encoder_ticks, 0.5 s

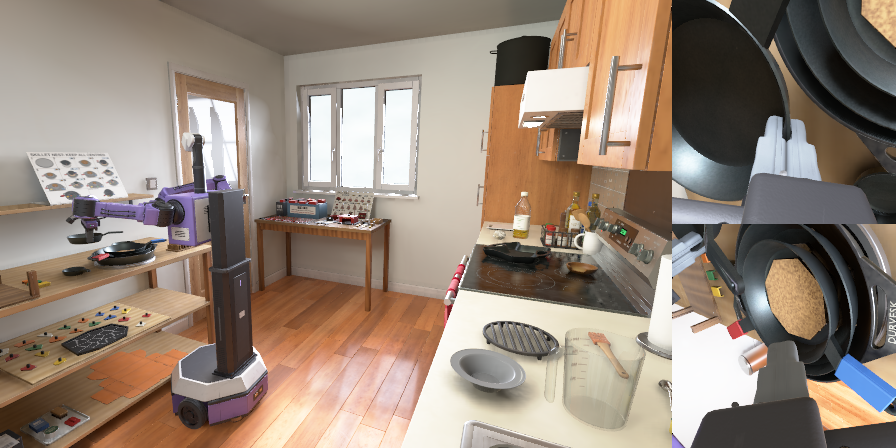R joints 119 48 63 113 -29 -43 56, 474 -20 198, 7 75 -65, -6 -65 -76, 0. L joints 108 54 73 98 -65 -80 -45, 590 236 136, 32 -12 -94, -87 35 -34, 5. Torso joints 706. Base. Camera -1265 1535 574, 34 -92 -19, -94 -34 0
3406,2593,2760,3332,1713,1557,2681,0,3274,2663,2875,3165,1308,1142,1536,5,706,0,0,2048

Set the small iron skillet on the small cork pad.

3418,2680,2787,3278,1795,1396,2656,0,3254,2767,2921,3250,1377,1130,1252,0,706,0,0,2048
